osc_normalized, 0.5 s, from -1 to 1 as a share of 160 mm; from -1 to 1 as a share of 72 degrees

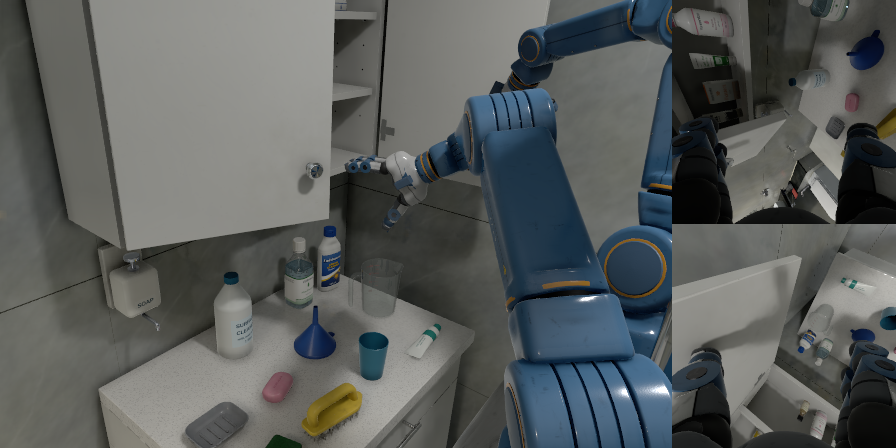R 414 -554 1482, 44 -39 -81, -18 85 -50, 115, tips 0 -72 116, 15 70 117, -15 70 117. L 537 -252 1365, 80 22 -55, -53 -18 -83, 115, tips 0 72 116, 15 -71 117, -15 -71 117. Camera 6 542 1704, 57 -72 -40, -78 -63 3

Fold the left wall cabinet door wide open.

[0.105, -0.382, 0.030, 0.055, -0.052, -0.145, -1.00, 0.000, 0.000, 0.000, 0.000, 0.000, 0.000, 0.000, 0.000, 0.000, 0.466, 0.026, -0.045, 0.023, -0.022, -0.035, -1.00, 0.000, 0.000, 0.000, 0.000, 0.000, 0.000, 0.000, 0.000, 0.000]
